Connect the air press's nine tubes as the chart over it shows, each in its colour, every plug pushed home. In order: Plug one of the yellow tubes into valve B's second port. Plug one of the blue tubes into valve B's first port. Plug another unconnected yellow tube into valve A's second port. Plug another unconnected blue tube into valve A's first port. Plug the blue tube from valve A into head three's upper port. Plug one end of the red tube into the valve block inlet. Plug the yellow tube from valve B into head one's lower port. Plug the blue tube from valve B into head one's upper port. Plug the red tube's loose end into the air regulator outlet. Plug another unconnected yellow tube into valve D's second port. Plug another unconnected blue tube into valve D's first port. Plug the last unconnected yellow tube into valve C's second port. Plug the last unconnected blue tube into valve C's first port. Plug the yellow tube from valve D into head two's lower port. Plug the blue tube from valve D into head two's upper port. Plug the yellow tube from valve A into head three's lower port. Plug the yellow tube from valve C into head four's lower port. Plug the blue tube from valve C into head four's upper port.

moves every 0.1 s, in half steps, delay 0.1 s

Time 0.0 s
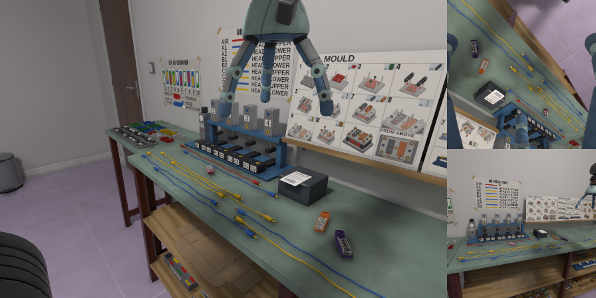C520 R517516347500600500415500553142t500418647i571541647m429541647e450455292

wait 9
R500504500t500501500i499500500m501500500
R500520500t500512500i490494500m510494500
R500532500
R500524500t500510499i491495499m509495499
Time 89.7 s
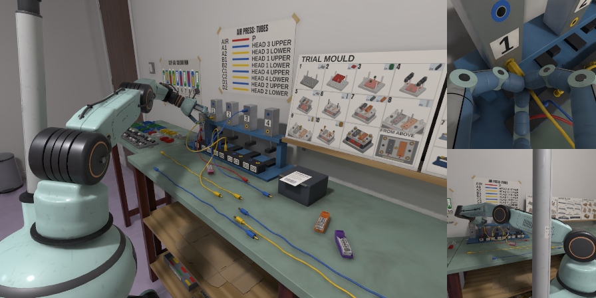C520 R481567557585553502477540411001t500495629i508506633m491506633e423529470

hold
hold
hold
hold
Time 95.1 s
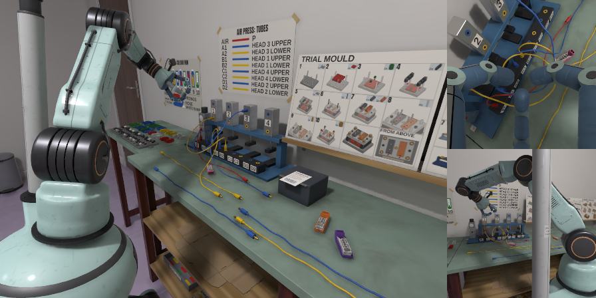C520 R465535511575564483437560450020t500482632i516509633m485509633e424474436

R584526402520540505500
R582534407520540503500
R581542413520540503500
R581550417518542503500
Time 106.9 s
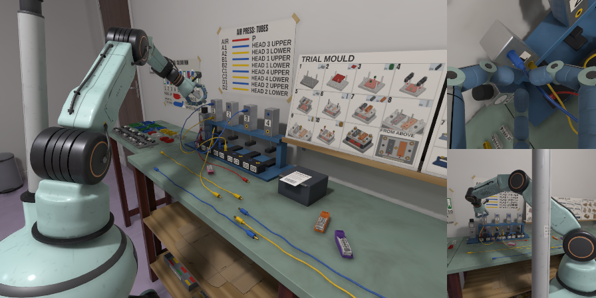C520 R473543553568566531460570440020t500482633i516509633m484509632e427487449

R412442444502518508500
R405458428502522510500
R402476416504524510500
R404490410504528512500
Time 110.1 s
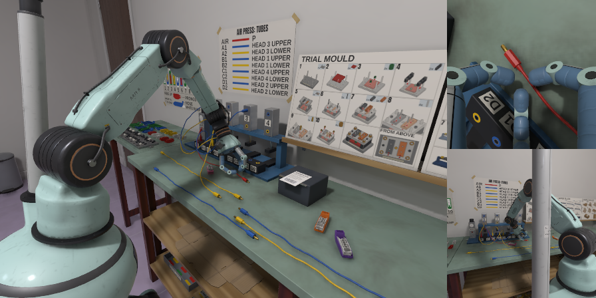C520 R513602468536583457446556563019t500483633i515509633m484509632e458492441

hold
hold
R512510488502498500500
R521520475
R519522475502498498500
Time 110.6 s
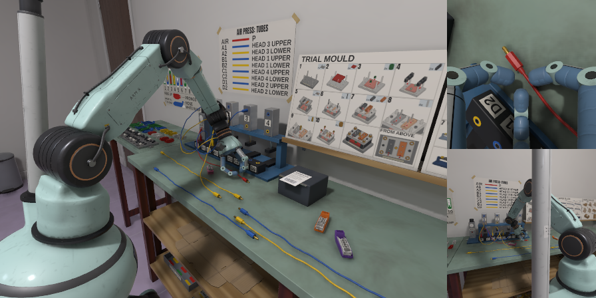C520 R515604466536583458446556563019t500483633i515509633m484509632e460492440

R513520483
R506516492
R502510498
R500506500
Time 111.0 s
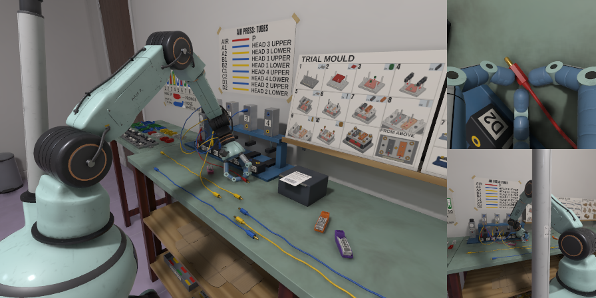C520 R517607464537583459446556563018t500483633i515508632m484509632e461493440

hold
Rt500505500i496498500m504498500
hold
Rt500505500i496499500m504498500
Rt500499500i496498500m504498500
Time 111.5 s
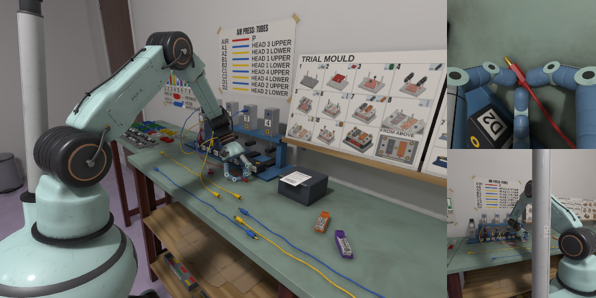C520 R517607464537583459446556563011t500486633i512506632m488507632e461493440

Ri500501500m504498500
Rt500500499i499500500m501500500
Rt500505498i495498497m504498497
hold
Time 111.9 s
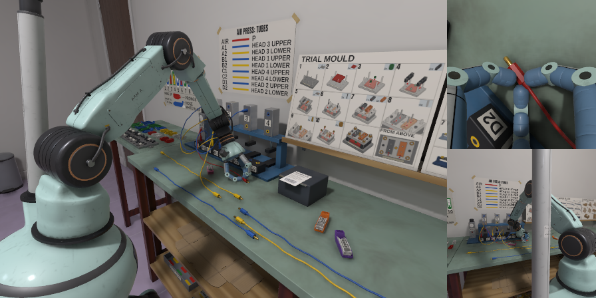C520 R517607464537583459446556563010t500485632i512506633m489506633e461493440

hold
R500498500
R498490498
R494474494i494497496m505498496
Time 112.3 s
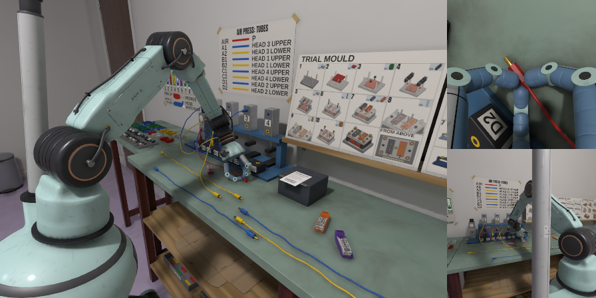C520 R517607464537583459446556563008t500489631i511506633m489505632e461493439

R490460492t500502499i494497496m505498496
R492470494t500502499i494498497m506498497
Ri495498498m505499498
R500500500498500502500t500502500i494498497m506498497
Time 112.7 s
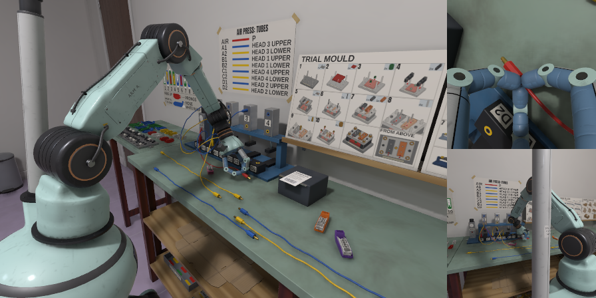C520 R515601462537583459446556563003t500491630i508504631m491504631e459488437

Ri495498497
Ri494498496
R498496498t500503499i492497495m508497495
R492476494500498500500t500504498i491496494m509496494
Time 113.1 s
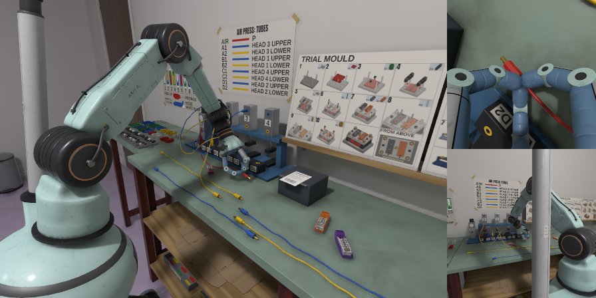C520 R515601462537583458445556563002t500492630i508503632m491504632e459488437

R484450489500494500500
R473422481502488500500
R463402477502484500500
R453390476500482502500t500504498i490496493m510496493
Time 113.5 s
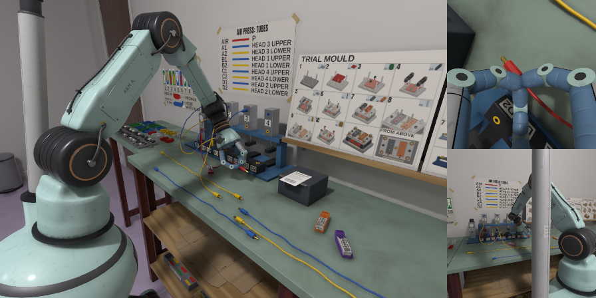C520 R511588459540583462441555559001t500492630i508503632m491503632e451476427

R443384480500478502500t500505497i489495492m511495492
R431390489500476502500t500506497i488494491m512494491
R420402499500474502500t500506496i487494490m513494490
R405430524500472500500
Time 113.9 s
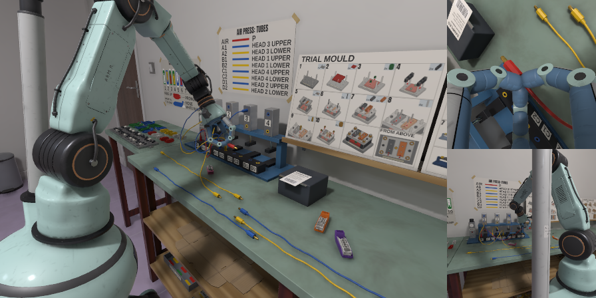C520 R497564456545584470431554549001t500493630i508503633m491503632e437462408

R394456548500470500500
R391474569500468500500
R399486578500468500500
R401494588502466500500
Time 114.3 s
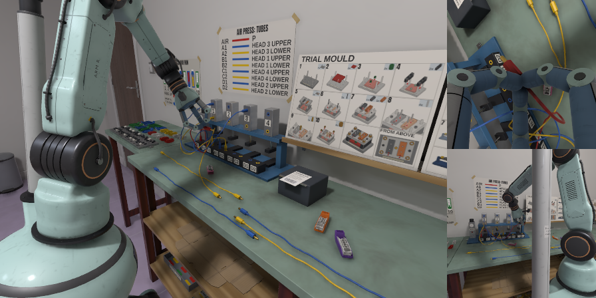C520 R472554470553583484422555529001t500493630i508503632m491503632e431459406

R408498592502466500500
R410500598502464500500
R414504602500464498500
R420508607500464496500
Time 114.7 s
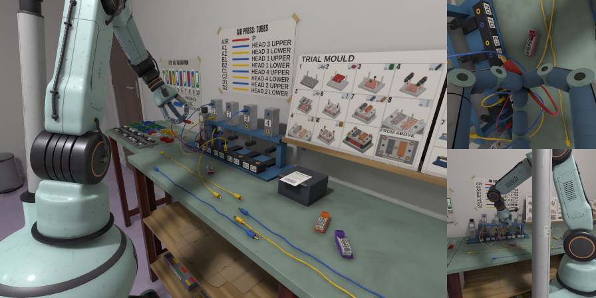C520 R456554488556583496418556511001t500493630i508503633m491503632e426462416

R426510611502464496500
R439512613502464496500
R447516618502464496500
R459522622504466494500
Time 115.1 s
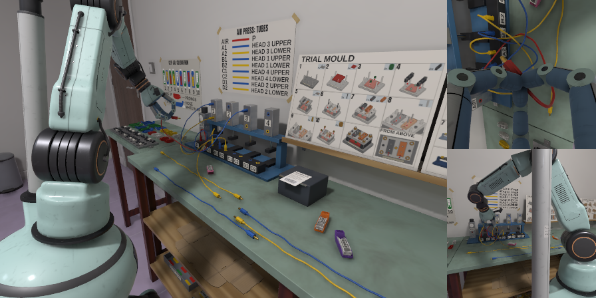C520 R441556512558581511420559489001t500493630i508503633m491503632e420470431

R469528625504466494500
R489536625504468494500
R509546618504470492500
R527558613504470492500
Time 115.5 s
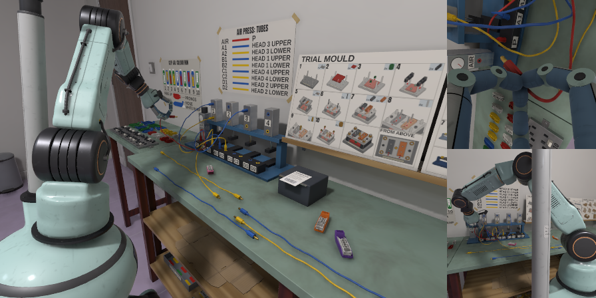C520 R436562539557578526427563471001t500493630i508503633m491503632e416483447

R538566605502472492500
R552574594502476494500
R562578586504478494500
R563574571504480494500
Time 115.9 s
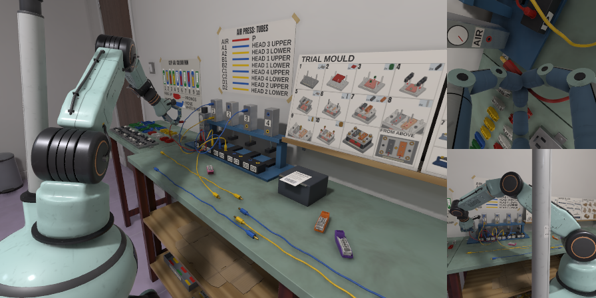C520 R447578564555575537438566458001t500493630i508503633m491503632e419501460

R556564556504486496500
R546552542504490496500
R535540531504492498500
R521522517502496498500
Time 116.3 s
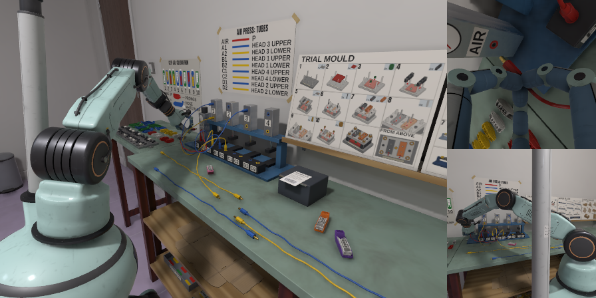C520 R456588573554573542444568454001t500493630i508503633m492503632e423513466

Rt500505497i488495491m512495491
R500502500t500504498i490496493m510496493
hold
hold
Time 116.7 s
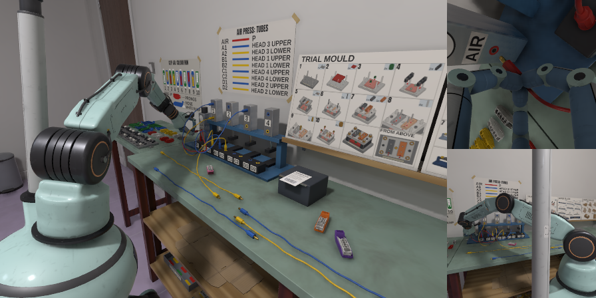C520 R458590574554572543445569454001t500493630i508503633m492503632e423515466

hold
R502500502
R504500504
R506500506
R506498506
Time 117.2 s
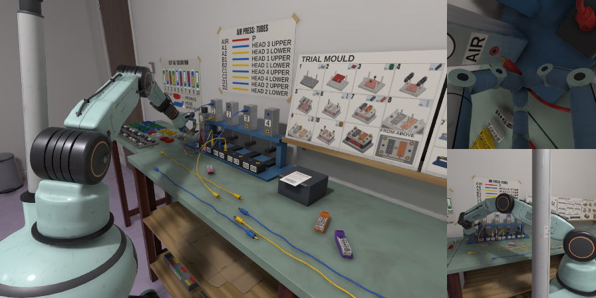C520 R459590575554572543444569454001t500493630i508503633m492503633e424516466

R506498506
R506500506
R508500508
R508498508
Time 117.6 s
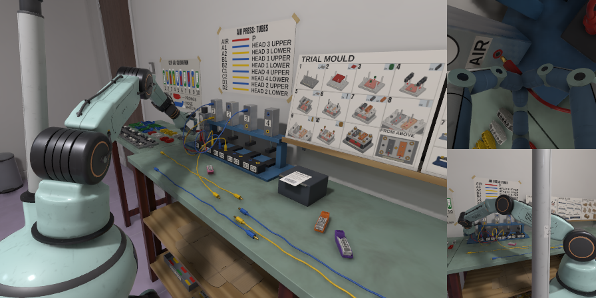C520 R460590576554572543445569454001t500493630i508503633m492503633e424518467

R508500506
R508500506
R508500506
R508500508
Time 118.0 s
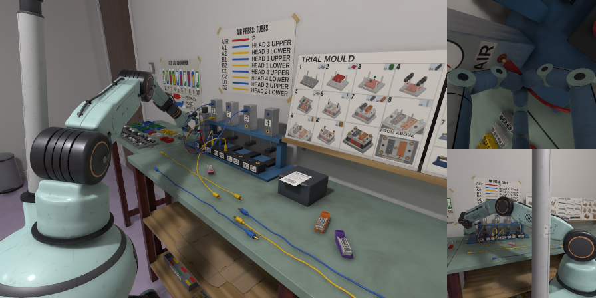C520 R462590577554572543445569454001t500493630i508504633m492504633e425520468

R510500508t500505498i489494492m511495492
R512500508t500505497i488493491m512494491
R512502508t500506496i486493489m514493489
R514502509t500506496i486492489
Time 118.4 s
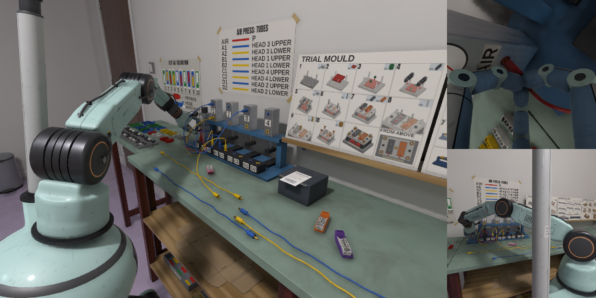C520 R463590578554572543444569454001t500494630i508505633m492504633e425522468

R516502511
R516500511
R514502509
hold
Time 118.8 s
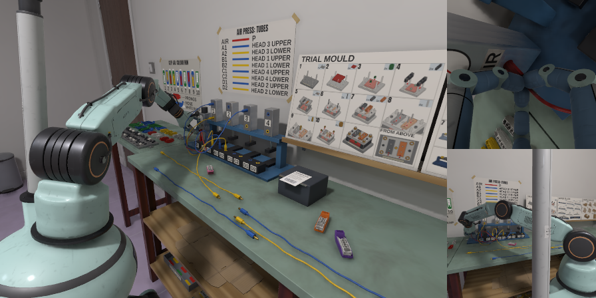C520 R464590579554573543444569454001t500495630i508506633m492505633e425524469

hold
R504502504
R498502500t500501499i491494493m509494493
R498502498t500493501i500499497m500499497
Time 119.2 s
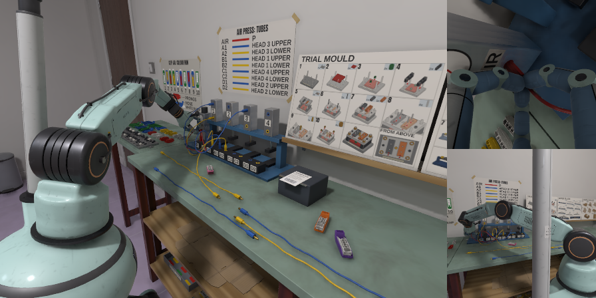C520 R464590579554572543445569454000t500495630i508505633m492505633e425523469

R498500498t500489503i506503500m494503500
R496500498t500489503i507505500m493505500
R490496492i507504501m494505501
R479476485i503502500
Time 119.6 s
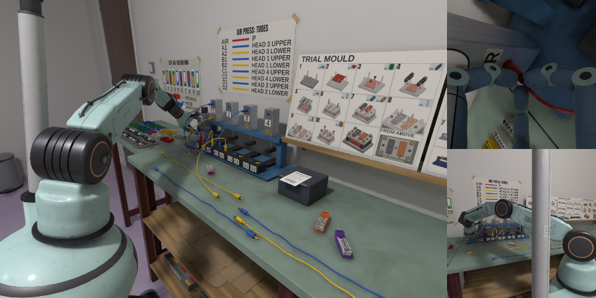C520 R463590579554572543444569454016t500483633i513508632m486508632e425521468

R467456473500504502500m499501500
R450436460500516510500
R436422447501528516500
R429422431501540518500
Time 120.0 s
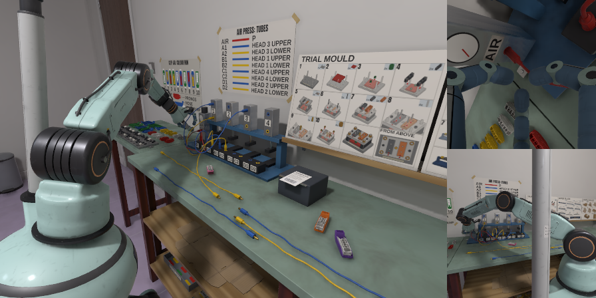C520 R454579572554574540438567459020t500482633i515509632m485509632e421506463

R429430417501548522500
R432440407501552524500
R440446400501558524500
R456454396501562524500
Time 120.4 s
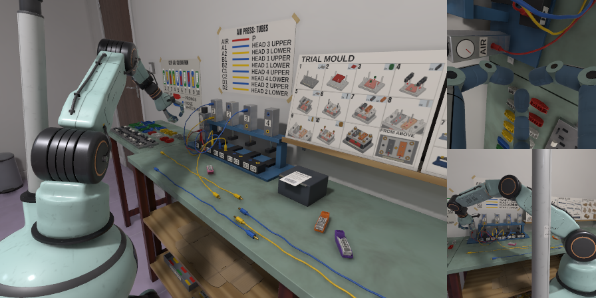C520 R439564552552582523418556487020t500482633i515509632m485509632e416491454

R478464393501564524500
R504476396503564522500
R524484401503562520500
R536490404501564520500
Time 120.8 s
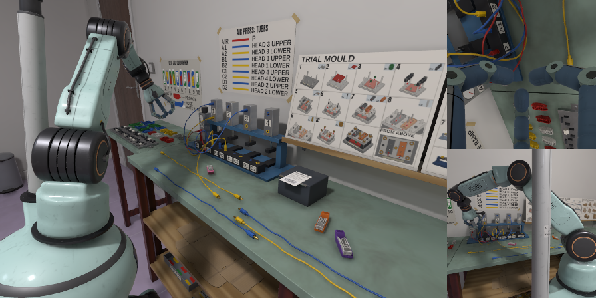C520 R437557526542591501415539534020t500482633i515509632m485509632e420479442

R544496412501564518500
R551500420501564516500
R553500422501564516500
R555502424501566514500
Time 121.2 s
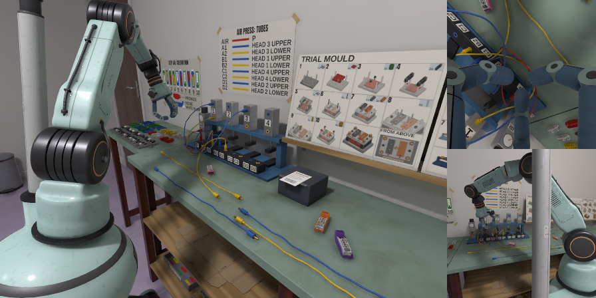C520 R447557507527595486436529571020t500482633i515509632m485509632e428473433

R557504428501566514500
R557504432500564512500
R557504434500562512500
R557506432500562510500
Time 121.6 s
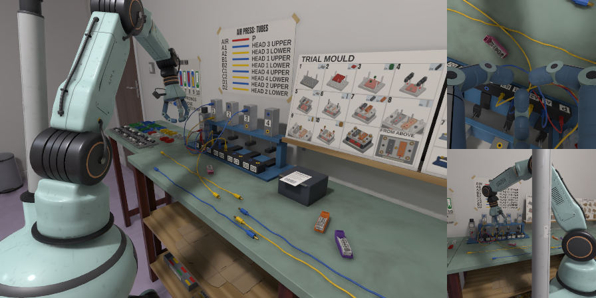C520 R457558493511597479470523593020t500482633i515509632m485509632e436469425

R557508432500564510500
R557508430498566510500
R555510430498564510500
R555512430496564510500
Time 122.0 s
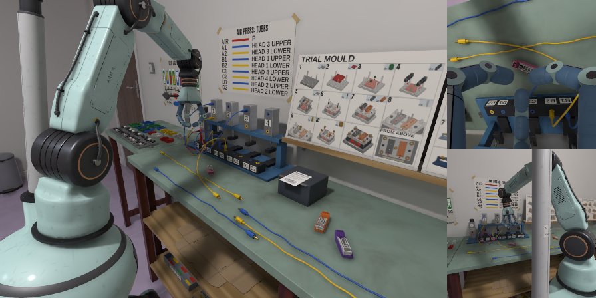C520 R469560478492597479516522596020t500482633i515509632m485509632e442467418

R553512430496562510500
R551512428496562508500
R551514426496564508500
R551516426496564510500
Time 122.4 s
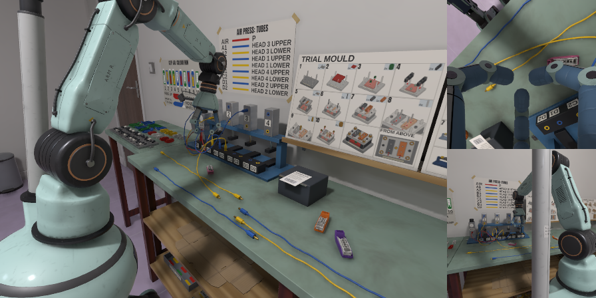C520 R480563462476596484557527578020t500482633i515509632m485509632e447466411

R551518422496564510500
R551520420494562510500
R549522418494562510500
R547524418494562510500
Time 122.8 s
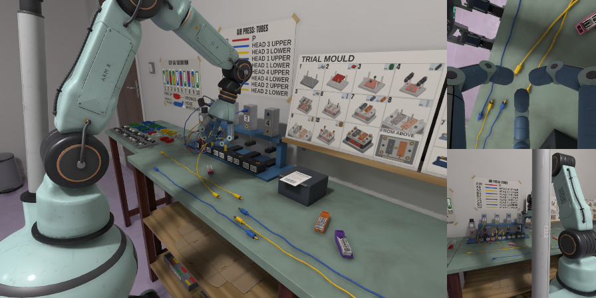C520 R491567446463593497584535541020t500482633i515509632m485509632e453466405

R547528414494562510500
R546532408496562512500
R546534404497562514500
R546538402495562514500
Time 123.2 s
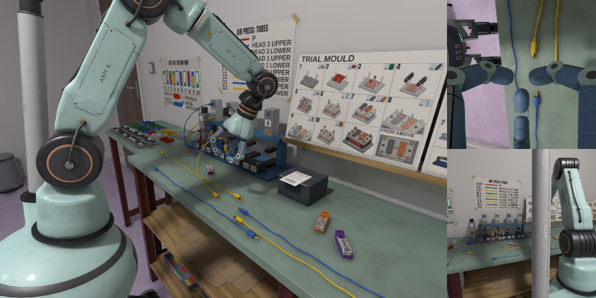C520 R501573427457589515590544497020t500482633i515509632m485509632e461468398

R548544398495562514500
R548554394496560512500
R544564394496556512500
R534570411498548512500
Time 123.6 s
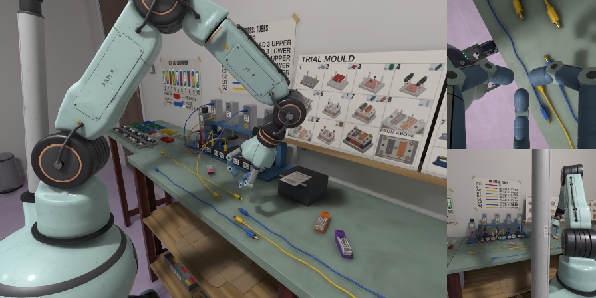C520 R511583405458585533573553457020t500482633i515509632m485509632e474476387

R525576431498540510500
R508572462498528506500
R498560488498518504500
R496534500498510502500
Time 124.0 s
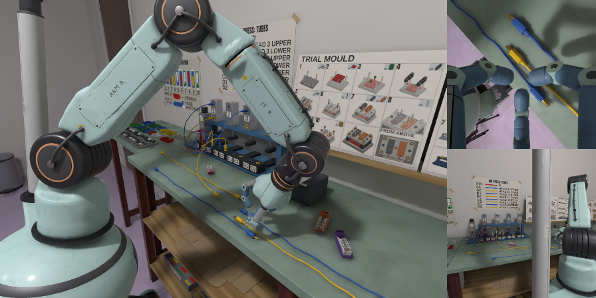C520 R515600392462581544553558438020t500482633i515509632m485509632e485485380

R498512502
hold
hold
R485506517
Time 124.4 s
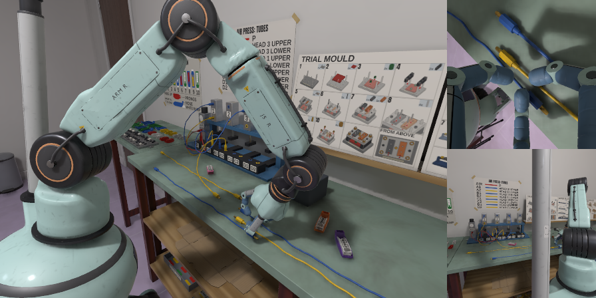C520 R515602393463582544552558437020t500482633i515509632m485509632e485485380

R471516531500500498500
R473520529
R483520519
R490518510
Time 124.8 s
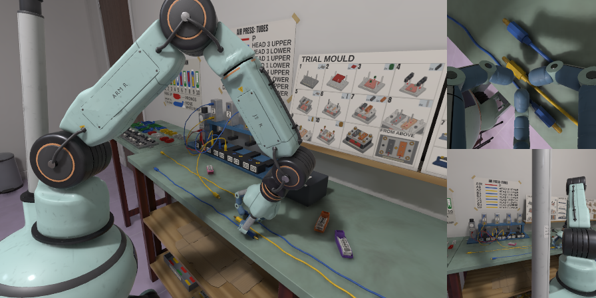C520 R510605398464582544552557437020t500482633i515509632m485509632e485485383

R496512504
R498510502t500501500i500500501m500500501
Rt500506500i497499501m504498501
hold
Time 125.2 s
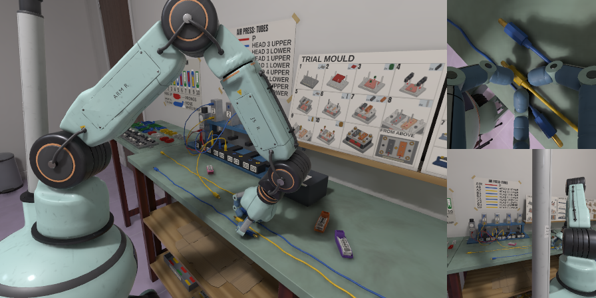C520 R510607398465582544553557437018t500483633i515507631m485508632e485485383

Rt500505499i496499501m504499500
Rt500500499m505498500
Ri495499500
Rt500499500i495499500m500501500
